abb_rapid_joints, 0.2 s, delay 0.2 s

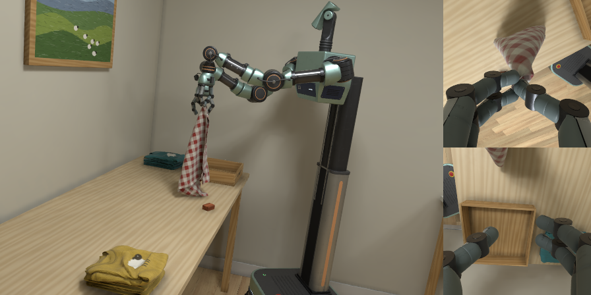R joints 51 -13 65 -9 -115 24, 634 -132 388, 1 -1 -100, 95 -31 2, 41, tips 0 -30 145, 12 29 147, -12 28 147. L joints 69 -16 42 -7 -110 43, 673 80 455, 1 0 -100, -86 -50 -1, 0, tips 0 5 142, 12 -6 144, -12 -5 144. Torso joints 940. Base. Camera 1087 2003 646, -26 -95 -19, -96 24 12
T_ROB_R: MoveAbsJ [50.7,-12.8,64.7,-9.4,-114.7,23.9], vmax, fine, tool0;
T_ROB_R: g_MoveTo 41.4;
T_ROB_R: Set_thumb [0.0,-29.8,145.5];
T_ROB_R: Set_index [11.5,29.0,147.2];
T_ROB_R: Set_middle [-11.5,28.5,146.8];
T_ROB_L: MoveAbsJ [68.6,-16.0,42.0,-6.6,-110.3,42.9], vmax, fine, tool0;
T_ROB_L: g_MoveTo 0.0;
T_ROB_L: Set_thumb [0.0,4.9,142.4];
T_ROB_L: Set_index [11.5,-5.7,144.1];
T_ROB_L: Set_middle [-11.5,-4.9,143.8];
Set_torso [940.3];
Set_base [0.0,0.0,0.0];

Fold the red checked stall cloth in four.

T_ROB_R: g_MoveTo 41.6;
T_ROB_R: Set_index [11.5,28.9,147.2];
T_ROB_R: Set_middle [-11.5,28.7,146.8];
T_ROB_L: Set_thumb [0.0,-12.6,132.2];
T_ROB_L: Set_index [11.5,8.9,136.8];
T_ROB_L: Set_middle [-11.5,8.8,136.9];
Set_base [0.1,0.1,0.0];
